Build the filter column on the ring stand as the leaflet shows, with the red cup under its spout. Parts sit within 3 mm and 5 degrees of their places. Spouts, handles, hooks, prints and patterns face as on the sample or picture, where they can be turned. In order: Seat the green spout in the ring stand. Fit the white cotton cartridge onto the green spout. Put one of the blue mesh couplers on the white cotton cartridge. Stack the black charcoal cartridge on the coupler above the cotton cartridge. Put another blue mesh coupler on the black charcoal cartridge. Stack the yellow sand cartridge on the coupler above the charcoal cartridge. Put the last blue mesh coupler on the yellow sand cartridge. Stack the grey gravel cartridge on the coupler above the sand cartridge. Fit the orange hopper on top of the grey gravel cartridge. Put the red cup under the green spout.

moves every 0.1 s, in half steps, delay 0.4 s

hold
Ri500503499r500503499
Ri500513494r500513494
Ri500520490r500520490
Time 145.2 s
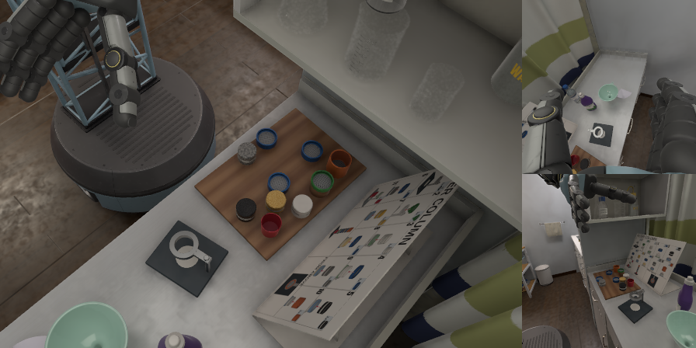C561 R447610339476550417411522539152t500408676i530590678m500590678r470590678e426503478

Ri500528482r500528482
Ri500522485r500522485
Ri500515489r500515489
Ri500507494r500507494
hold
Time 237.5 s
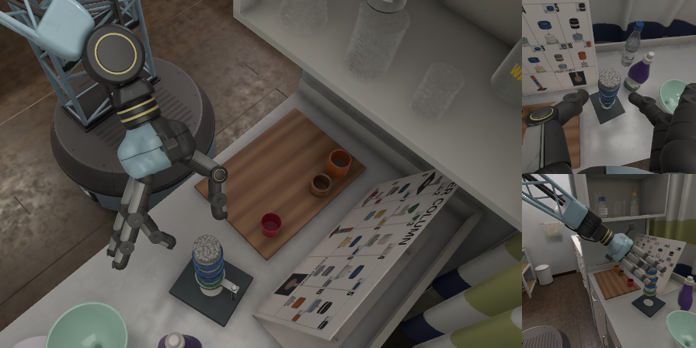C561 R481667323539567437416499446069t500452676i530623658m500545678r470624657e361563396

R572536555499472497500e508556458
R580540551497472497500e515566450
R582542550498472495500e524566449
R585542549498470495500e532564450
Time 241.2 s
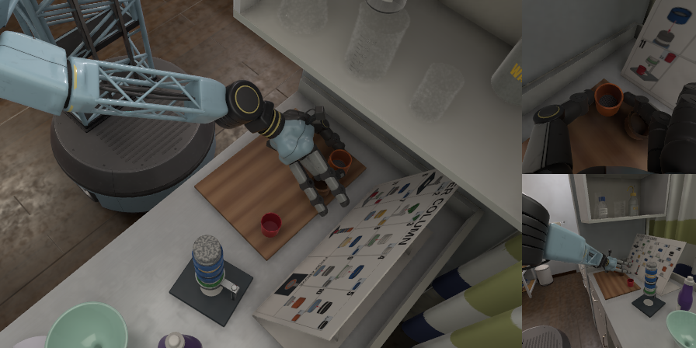C561 R556713380582556492491499400046t500464676i530622659m500533679r470624657e399620367

R450436478500516500500t500521494i500497502r500492505e446450515
R434440471500520500500r500492505e428458519
R421446464500524500500i500496502r500493505
R416448462500526500500r500492505
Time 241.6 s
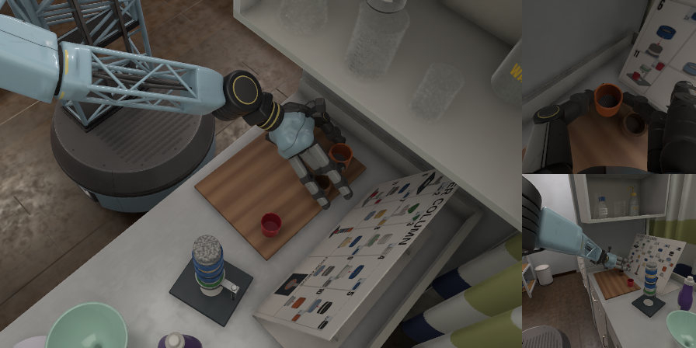C561 R555706379582556491490498400043t500464676i530613666m500531678r470616664e397611368

R416448462500526500500i500496502r500494503
R416450462500526500500i500495503r500500499
R416450460500526500500i500494503r500500499e427460538
R416448462500526500500r500497501e432458542
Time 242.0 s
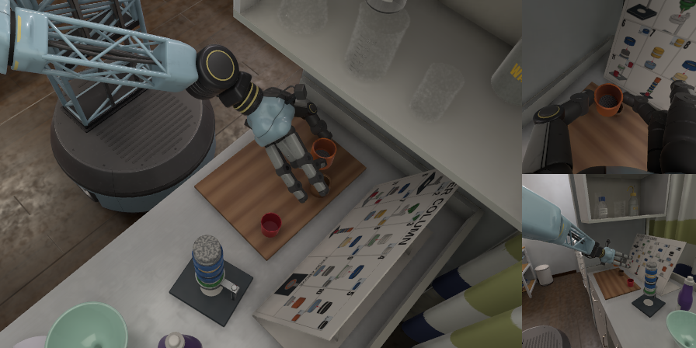C561 R540691373580556478475498403043t500465676i530608670m500531678r470606671e383601372

R418448463500526500500r500494503e435452545
R418448461500526500500i500497501r500493503e443450548
R416450460500526500500e448448552
R416448460500526500500i500497501e449448554
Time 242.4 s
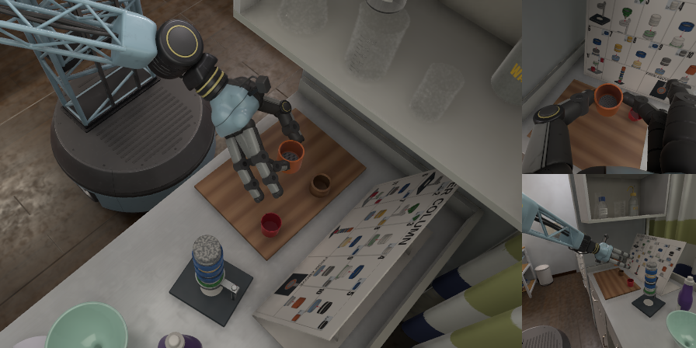C561 R522680364574556463456499410043t500465676i530602673m500531678r470602673e366592380

R418448463500526500500
R418448461500526500500
R420452457499526502500
R431456448499526502500e480456544
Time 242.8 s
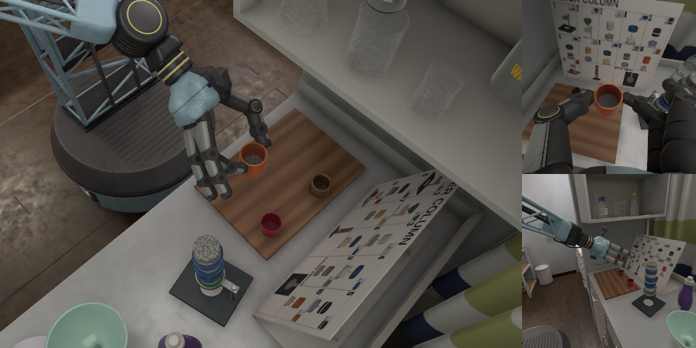C561 R503669355565556449439499420043t500465676i530597675m500531678r470595676e353581391

R448464435500524500500e493472527
R477480420500518500500
R505496413498512499500
R529510411497508501500
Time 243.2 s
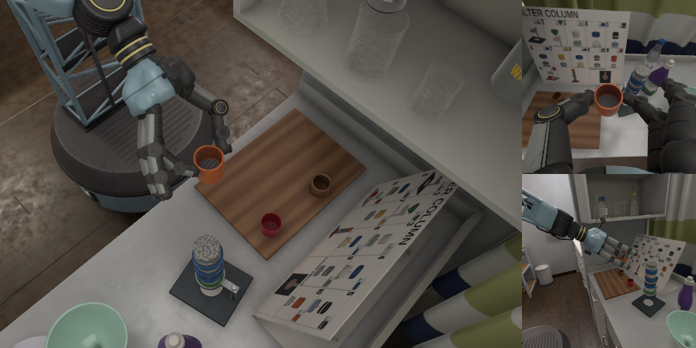C561 R484657346554557438425499434043t500465676i530595676m500531678r470594676e344568404

R542516417e551526446
R542516434e542528453
R532516452500500500500e533522465
R521508471e522514478
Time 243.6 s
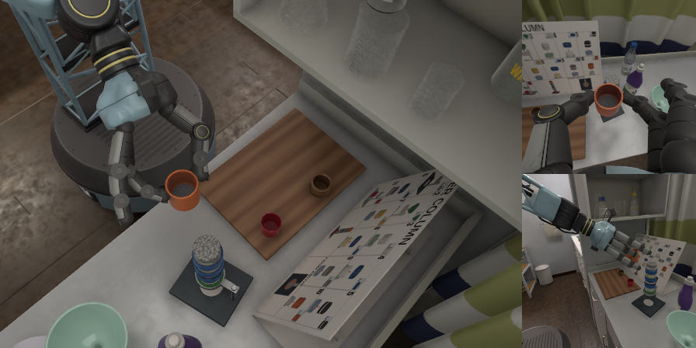C561 R478653330545556431417499445043t500465676i530595676m500531678r470594676e346565405

R512506485
hold
R503500499
hold
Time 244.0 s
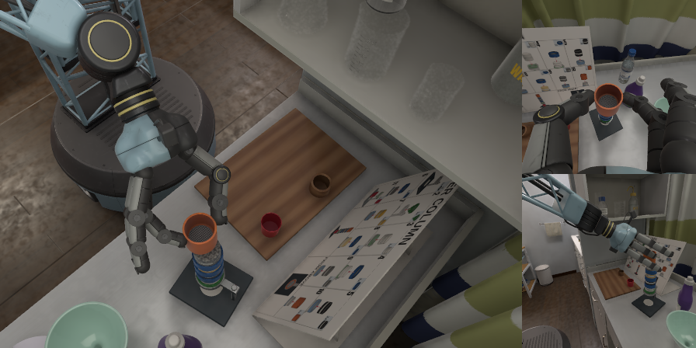C561 R485655315544556430416499446043t500465676i530595676m500531678r470594676e355569395

hold
hold
R499502502
R497506503
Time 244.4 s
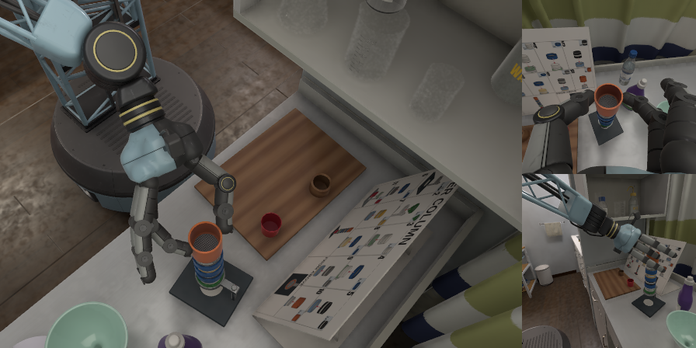C561 R488656312544556430416499446043t500465676i530595676m500531678r470594676e357570394

R497508503
R499510502
R502512501
R502512501
R500512500
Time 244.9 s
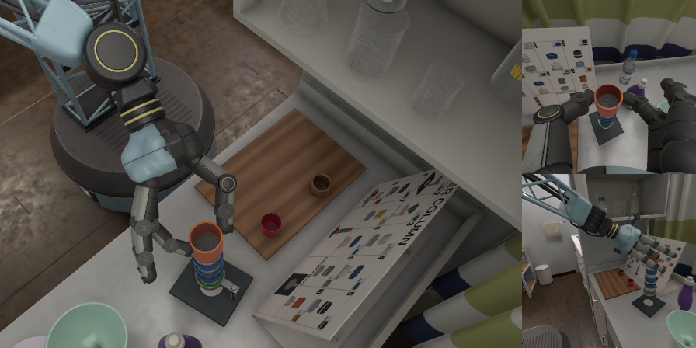C561 R487657313544556430416499446043t500465676i530595676m500531678r470594676e357571394

R500514500
R500516500
R500520500
R500520500
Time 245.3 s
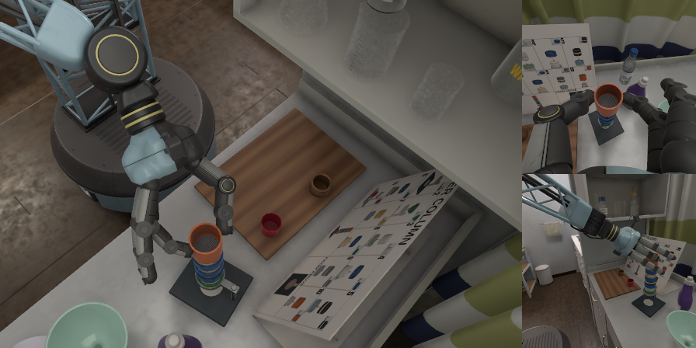C561 R487659313544556430416499446043t500465676i530595676m500531678r470594676e356573393

hold
hold
R500508500t500516496i500499500m500476493
R501502498t500505499i500499500m500492498
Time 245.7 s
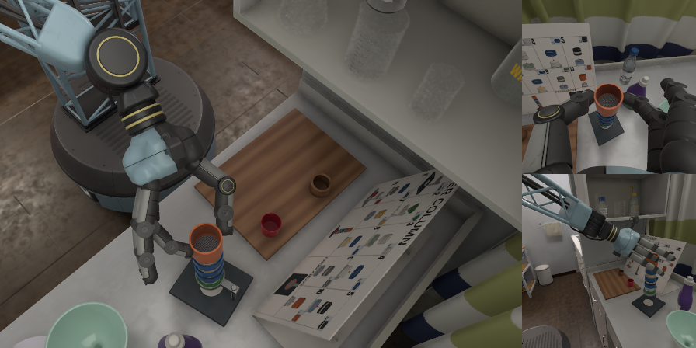C561 R488660313544556430416498446043t500465676i530595676m500531677r470594676e356574392

R501500498t500499500i500501500m500500501
Ri500501500m500501500
R500500500t500499500
R500498500t500499500m500500499
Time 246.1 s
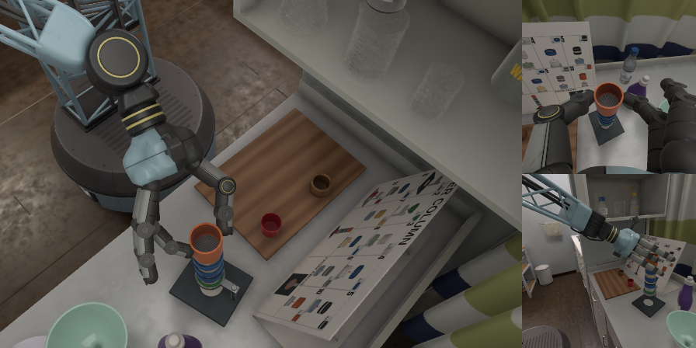C561 R488660313544556430416498446043t500465676i530595676m500532678r470594676e356574392

Rt500497500m500502500
Rt500493500i500509495m500507500r500510495
Rt500491500i500517491m500509500r500517491
Rt500494500i500520488m500506500r500517491
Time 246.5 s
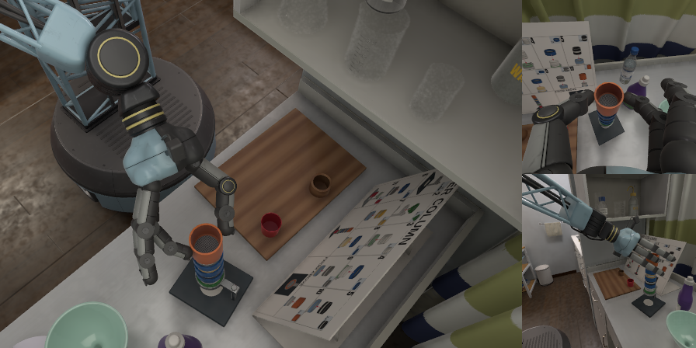C561 R488660313544556430416499446048t500463676i530596676m500534678r470594676e357573392

Rt500498500i500518488r500516490
R499500502i500513490r500514490
R495498509i500509493r500512491
R486496521i500505496
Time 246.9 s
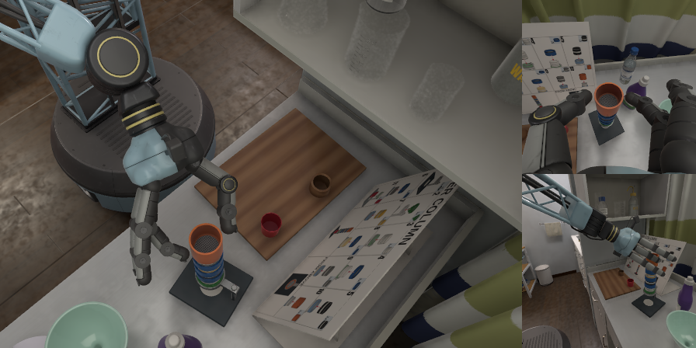C561 R488660313544556430416499446061t500457676i530607670m500541678r470606671e357573392

R474492538e469494521
R466488554i500501499r500501499e459490532
R460488571r500502498e454486539
R464496579
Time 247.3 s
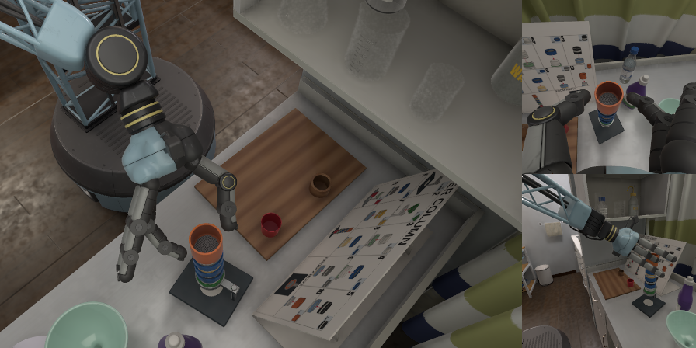C561 R487660314544556430416499446063t500456676i530623658m500542678r470623659e356572393

R486518571498498499500
R514542558498496499500
R543562541497496501500
R560576527496496501500e542584430
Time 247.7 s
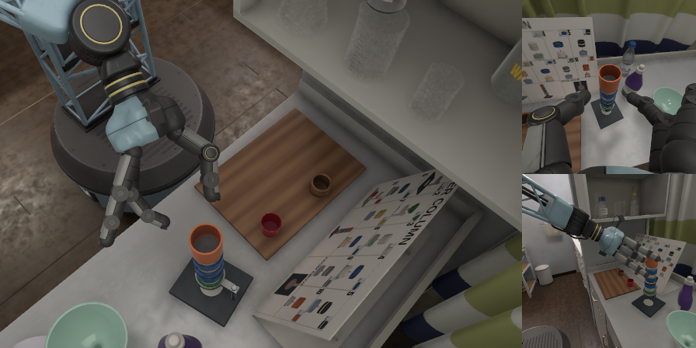C561 R479657327544556430416498446063t500456676i530624657m500542678r470623659e348570399

R570584523496496501500e554600424
R569584520496496501500e561600430
R571582521496496501500e569594437
R572584519496496501500e569592443
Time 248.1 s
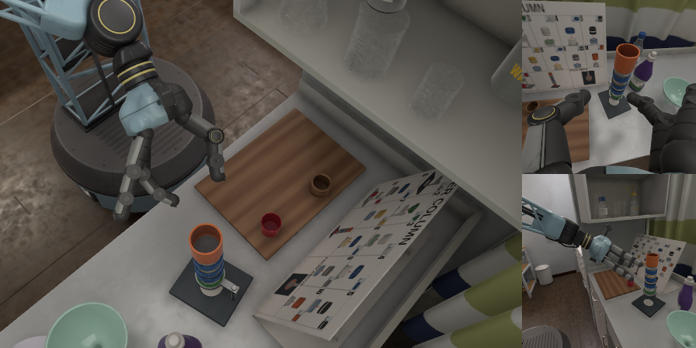C561 R482665338545555430417497444063t500456676i530625657m500542678r470623659e347577396

R568582517496496501500e572590453
R564576518496496501500e568582462
R554562517e554566472
R540546512498496499500
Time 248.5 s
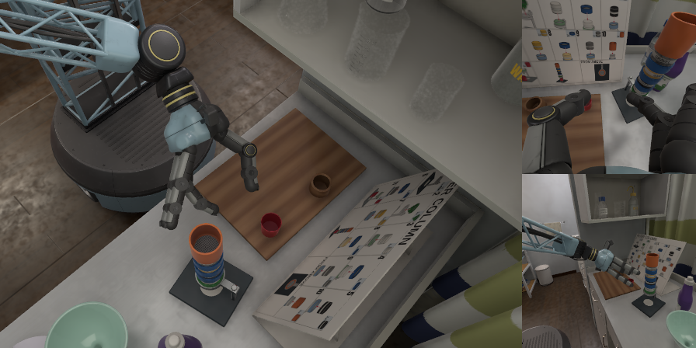C561 R497683342547553429419495442063t500456676i530625657m500542678r470623659e360599381

R525530509
R513516505
hold
hold
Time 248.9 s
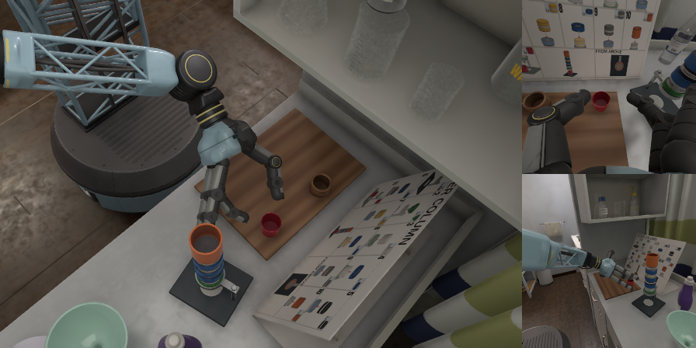C561 R511700346549551429421493440063t500456676i530625657m500542678r470623659e374616372

hold
R500500500
R501500498t500502500m500498500r500502498
R504504495t500505500m500495500
R508512490
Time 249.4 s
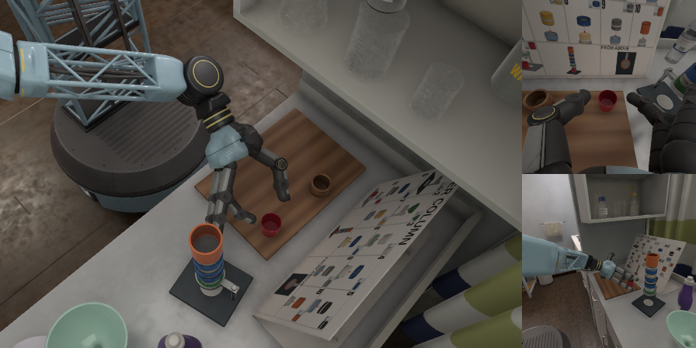C561 R515704347550550430421493439063t500456676i530625657m500542678r470623659e378621371

R510524484t500505500m500495500
R510534482t500505500m500495500
R508538490t500505500m500495500
R504536495t500505500m500495500
R503526499t500505500m500495500e500528500
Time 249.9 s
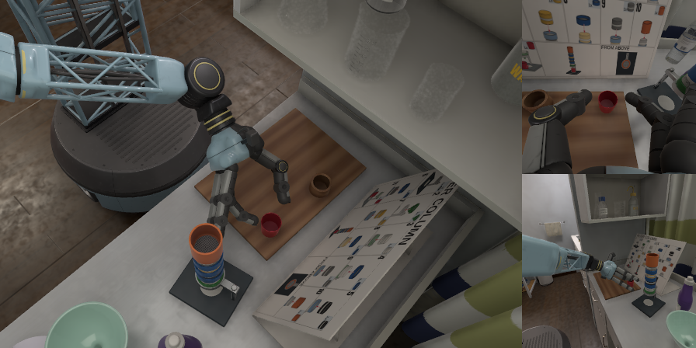C561 R515705346550550430421493439058t500458676i530625657m500539678r470622659e379621371

R500514500t500505500m500495500
R498506499t500505500m500495500
Rt500501500m500499500
Rt500503499i500498502m500494498r500501499
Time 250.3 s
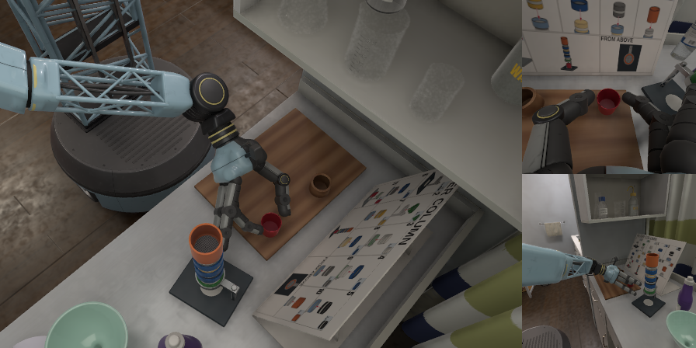C561 R517713343550550430421493439046t500464676i530625657m500533678r470622660e381627370

R502498501t500506498i500494505m500490497r500498502
R501490503t500507498i500493506m500488497r500493505
R499478502i500492506r500492507
R492458504t500508498i500492506m500488497r500492506
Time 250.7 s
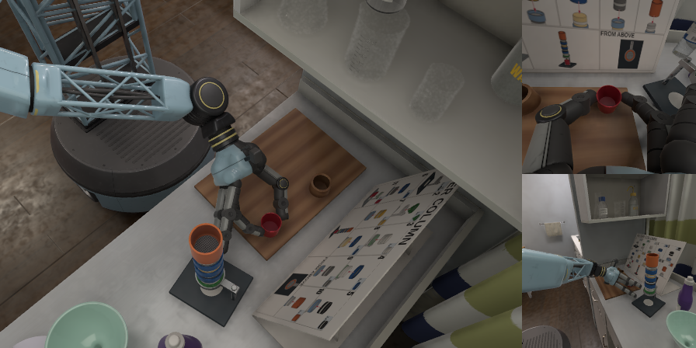C561 R517715343550550430421493439040t500467676i530625657m500530678r470622660e381630370

R482446509i500492506m500489497r500495503
R464452519i500492505r500496503e464464513
R446470528i500492505r500495503
R429488526498498499500i500492505r500495503
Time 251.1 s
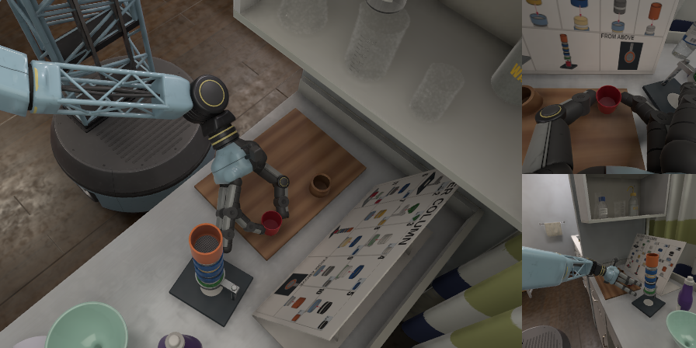C561 R517713343550550430421493439038t500468676i530618663m500529678r470614666e381628370

R423500515i500492505r500498501
R422508492500498500500i500492504r500497502e420494535
R426514470r500496502
R422520449
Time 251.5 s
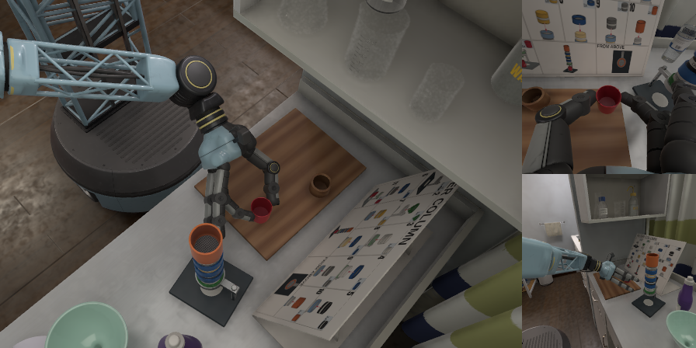C561 R510703347550550430421493439037t500468676i530608669m500528678r470609670e373619373

R421520436i500496502r500499501
R429520437r500498501e438498538
R443520446500498500500r500499500
R468522453r500502498
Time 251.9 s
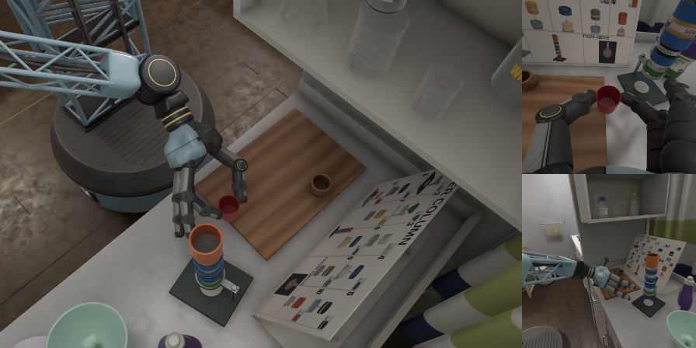C561 R493705346551550430422493438037t500468676i530599675m500528678r470604673e356617380

R491524459r500500499
R504520472r500497501
R505512487
R503504497r500494503
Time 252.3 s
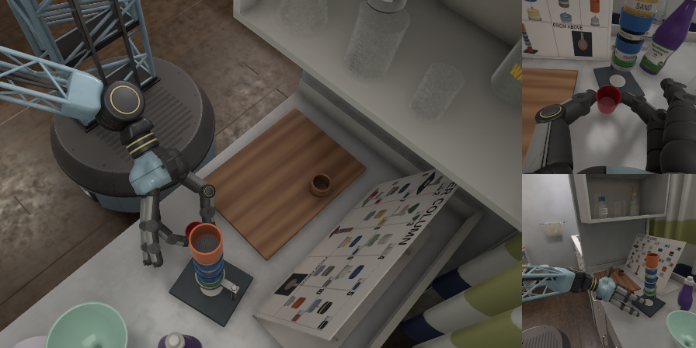C561 R479709335552550430422493437037t500468676i530595676m500528678r470601674e343616388

hold
R500500500
hold
R501500498
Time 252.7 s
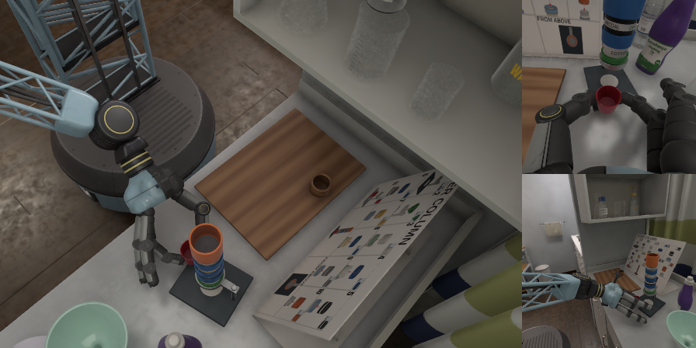C561 R477713327552550431423493437037t500468676i530595677m500528678r470600674e343619387

R505500493
R509502486
R516504478
R520504473
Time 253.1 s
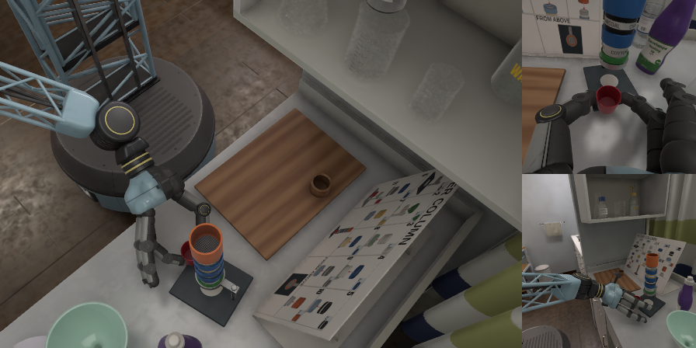C561 R477714327552550431423493437037t500468676i530595677m500528678r470595676e343619387

R521504471
R519504471
R518502472e524504487
R518502472e521506488
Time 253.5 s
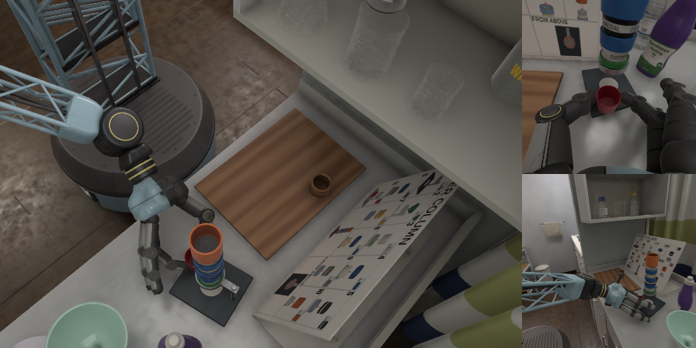C561 R479714323552550431423493437037t500468676i530595677m500528678r470595676e346619386

R519502475e521506488
R519502477e521502488
R515502482e520502490
R508502488e513502494
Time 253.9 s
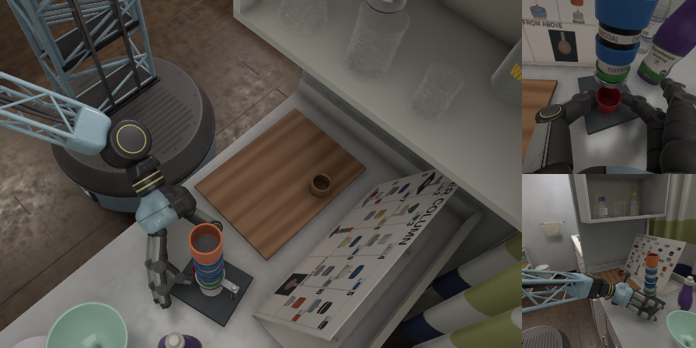C561 R484715317552550431423493437037t500468675i530595677m500529678r470595676e351620383

R504502495e508500496
Re503502499
hold
hold
